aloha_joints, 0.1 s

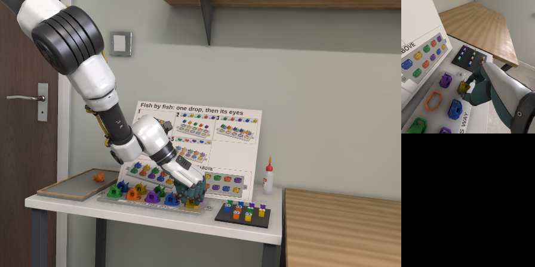R joints -40 53 80 0 -43 140, 186 -668 29, 31 -5 -95, -17 -99 0, 11, tips 15 28 124, 15 64 125, 7 45 63, -11 42 56, -22 42 51. Torso joints 461. Base. Camera -756 -734 336, 99 5 -13, 6 -100 6
[-0.693, 0.923, 1.395, 0.008, -0.758, 2.441, 0.12, 0.015, 0.028, 0.124, 0.015, 0.064, 0.125, 0.007, 0.045, 0.063, -0.011, 0.042, 0.056, -0.022, 0.042, 0.051, 0.461, 0.000, 0.000, 0.000]

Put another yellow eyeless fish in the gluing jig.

[-0.682, 0.915, 1.384, 0.009, -0.753, 2.429, 0.00, 0.015, 0.029, 0.124, 0.015, 0.063, 0.125, 0.007, 0.045, 0.063, -0.011, 0.043, 0.056, -0.022, 0.042, 0.051, 0.461, 0.000, 0.000, 0.000]
